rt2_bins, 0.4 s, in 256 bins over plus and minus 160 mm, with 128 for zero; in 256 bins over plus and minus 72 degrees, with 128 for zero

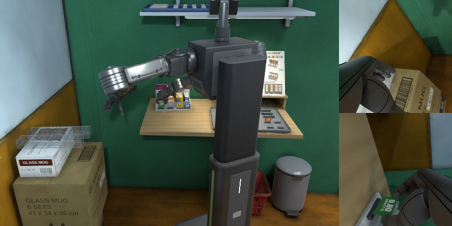R 623 58 66, 54 -19 -82, 38 93 3, 20, tips 13 16 104, 13 61 105, 5 37 55, -8 34 50, -18 34 46. L 342 431 181, 0 0 -100, -90 -43 0, 81, tips 13 10 103, 18 -89 104, 3 -90 105, -11 -90 102, -24 -88 86. Base. Camera -1091 770 802, 84 -38 -40, -41 -91 0

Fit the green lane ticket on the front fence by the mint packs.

0 131 127 127 128 128 128 239 128 128 128 128 128 128 128 128 128 128 128 128 128 128 128 128 128 128 128 128 128 0 128 128 128 128 128 128 128 128 128 128 128 128 128 128 128 128 128 128
